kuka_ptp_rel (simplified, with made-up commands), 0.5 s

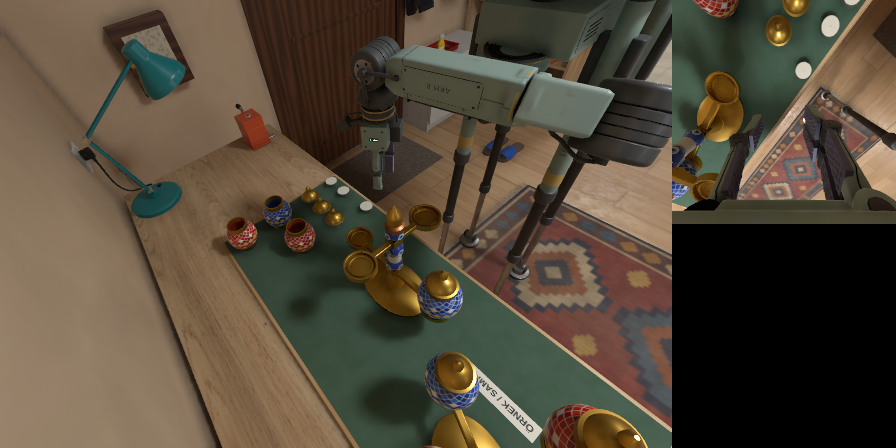R joints -55 110 69 130 61 93 -21, 541 -90 191, 0 1 -100, -85 -52 0, 51. Torso joints 612. Base. Camera 926 312 664, -34 -57 -75, -76 63 -14

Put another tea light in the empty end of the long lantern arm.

PTP_REL {A1 13.12, A2 -5.94, A3 13.54, A4 2.33, A5 13.30, A6 -6.10, A7 -8.68}
